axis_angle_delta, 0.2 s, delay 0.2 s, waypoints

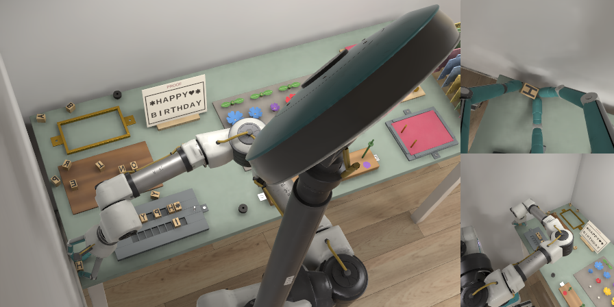R 366 334 21, 11 41 -91, 99 -6 10, 22, tips 0 -34 200, 8 5 200, -8 5 200. Base. Camera -229 280 1572, 45 -24 -86, -29 -95 11

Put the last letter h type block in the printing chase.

position: 0.0 0.0 0.0; rotation: -0.70 0.28 0.66 0.7; gripper: 1.4; thumb: 0.0 0.5 0.0; index: -0.2 -0.1 -0.1; middle: 0.2 -0.1 -0.1
